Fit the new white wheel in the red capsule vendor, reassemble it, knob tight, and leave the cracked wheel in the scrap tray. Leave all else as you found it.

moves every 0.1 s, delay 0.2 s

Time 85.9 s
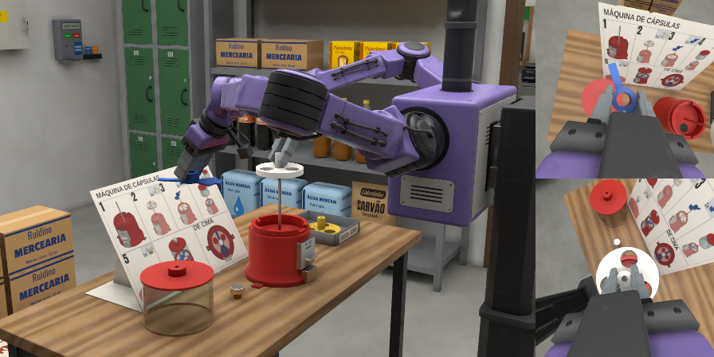C514 R504591645458582461432500573023e599533708 L454587596453582534558500581041e508534499

R501505500
R501508500
R500509500
R500509500
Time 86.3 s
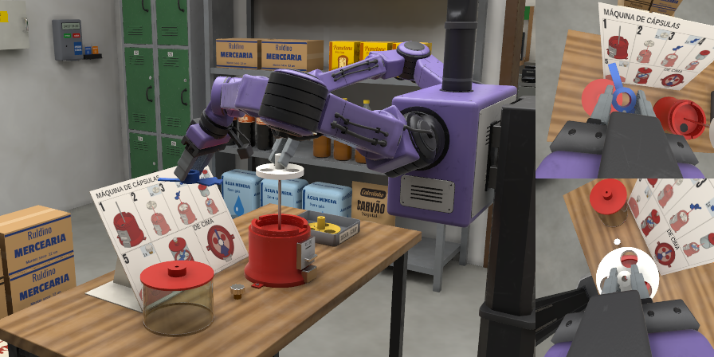C514 R504593645458582461432500573023e599533708 L454587596453582534558500581041e508534499

R500506500
hold
hold
hold
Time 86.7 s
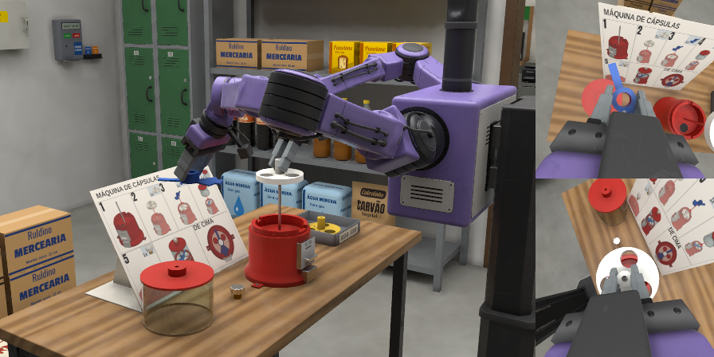C514 R504595644458582461432500573023e598534709 L454587596453582534558500581041e508534499

R501511500
R500522500e495511502
R500535500
R500540500
R501543501
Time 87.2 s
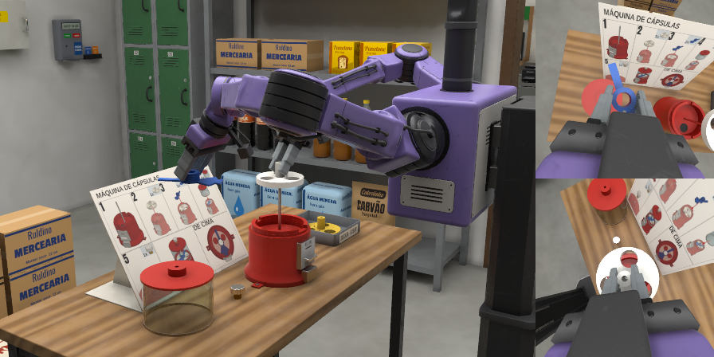C514 R504599644458582461432500573023e598535709 L454587596453582534558500581041e508534499

R501543500
R501543500e490519500
R500542500
R500535501
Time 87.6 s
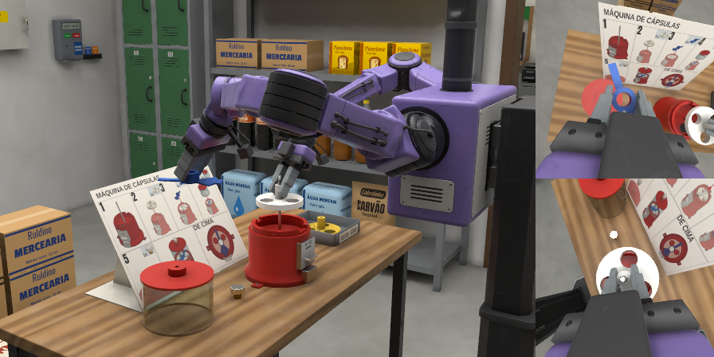C514 R504615644458582461432500573023e593542709 L454587596453582534558500581041e508534499

R501527500
R501519500
R501514500
R501508500
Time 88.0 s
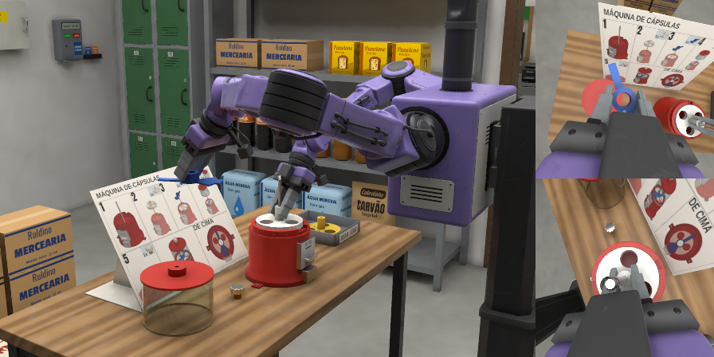C514 R504627645458582461432500573023e591547709 L454587596453582534558500581041e508534499

R500503500
hold
hold
R500501500500499500522
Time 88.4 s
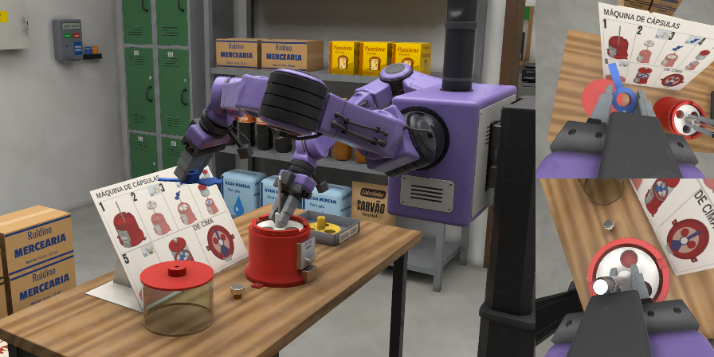C514 R504630644458582461432500573023e590548708 L454587596453582534558500581041e508534499

hold
hold
hold
R502496502500500500515 L503499503
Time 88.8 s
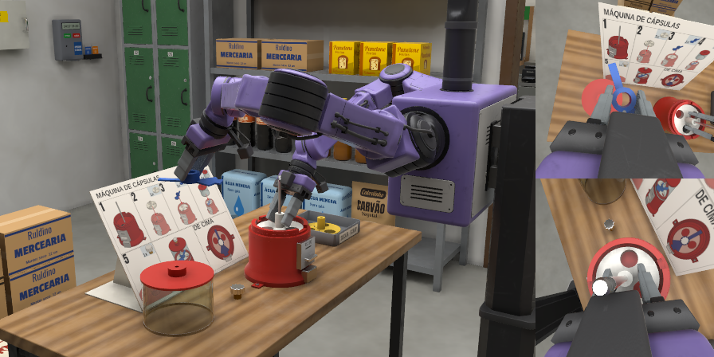C514 R504631644458582460431500572045e590549709 L454587596453582534558500581041e508534499

R505491505 L508499508500502500500
R509484508 L517499517500504500500
R512480511e519493509 L527499528500507500500
R513477518500503500500e524491510 L536499537500508500500
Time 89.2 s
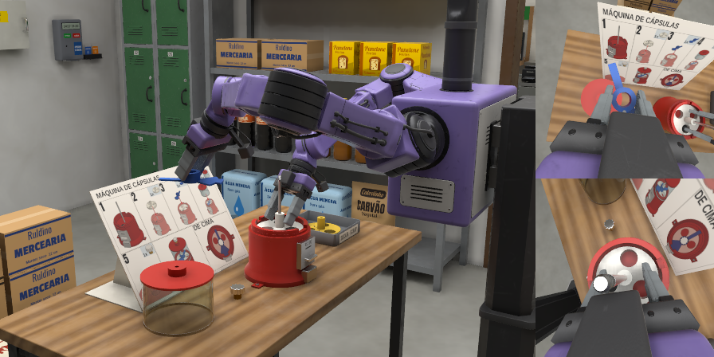C514 R505629645458582460431500573060e591548709 L455587597453582534559500581041e508533500

R515474528500507500500e533488512 L541499543500510500500
R516474540500510500500e540490513 L543499545500510500500
R516474550500510500500e546495514 L544498546500511500500
R515476556500509500500e548500513 L544498546500511500500
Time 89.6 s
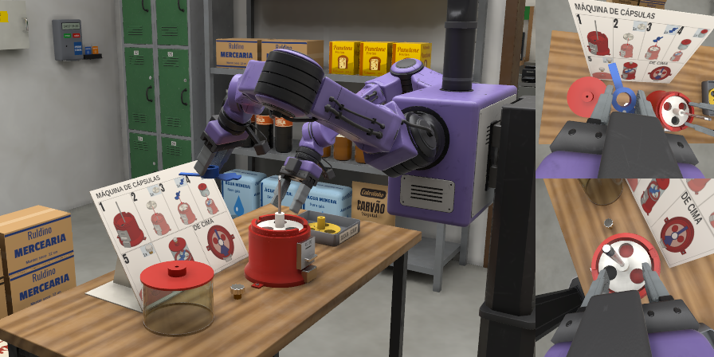C514 R510620653456582462435500576060e603543714 L468586611457582538567500574041e506524510

R514477559500509499500e545502510 L544498546500511500500
R514479559500510499500e543504507 L544499546501510499500
R513480559500510499500 L544499545501509499500
R513480560501511500500 L543501544501509499500
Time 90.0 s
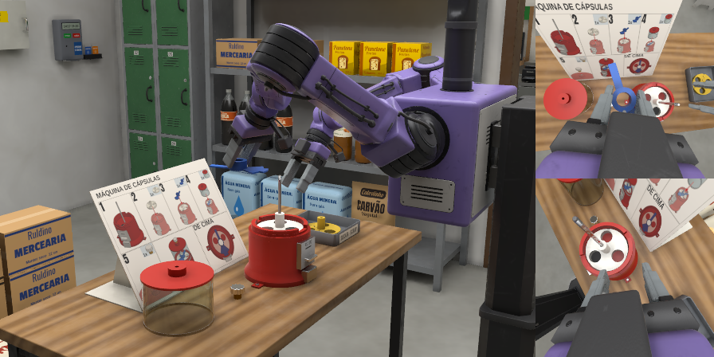C514 R515613670452582467443500582060e616544717 L482586625461582542575501566041e506518521

R513479560501511500500 L542503543501510500500e501489544
R514479560500511500500 L537507538500510500500e499496539
R514480560500511499500 L528512529501510500500
R512482554500509499500 L517515518501508500500
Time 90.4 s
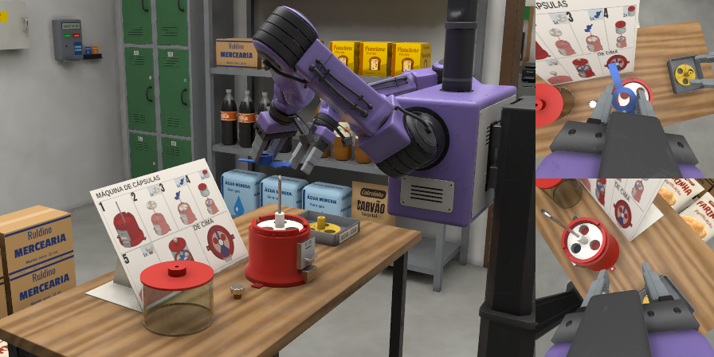C514 R521604693448582475456500590060e633545718 L499587642467582547583501556041e506511540

R509485544500508500500 L508515508
R506489530500506500500 L502512502
R504494519 L500511500500501500500
R502496510 L500508500
